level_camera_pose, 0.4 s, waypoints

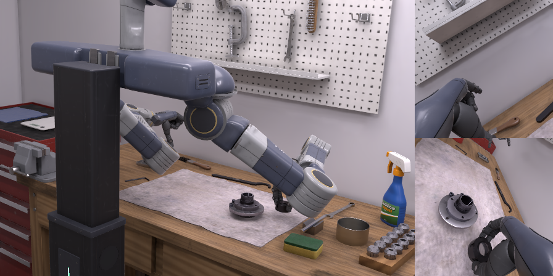R 266 619 1566, -1 100 0, -40 0 92, 43, tips 15 18 124, 24 76 125, 6 75 126, -10 43 56, -22 42 51. L -79 516 1980, 52 78 33, -55 61 -57, 69, tips 15 10 123, 15 -104 124, 6 -43 75, -10 -41 67, -21 -39 59. Base. Camera 677, 1 26 97, 100 -4 0
R567655641499600500460500592043t500500500i500500500m500500500r500500500l500500500 L480629745552578533445561443069t500500500i500500500m500500500r500500500l500500500 B500500500

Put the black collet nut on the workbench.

R567662641500600500476500597028t501520496i499489498m500491498
